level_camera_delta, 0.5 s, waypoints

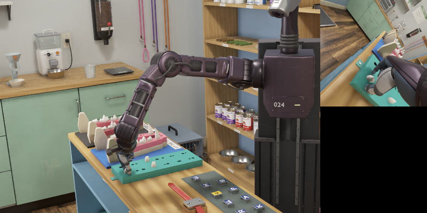R -155 673 1575, 17 98 8, -41 0 91, 19, tips 13 17 104, 13 61 105, 5 36 62, -8 34 55, -18 33 50. Base. Camera 712, -1 27 96, 100 5 0

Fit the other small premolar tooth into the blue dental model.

R500500501500500500494t500504500i500495500m500500500r500501500l500500500 B500500500
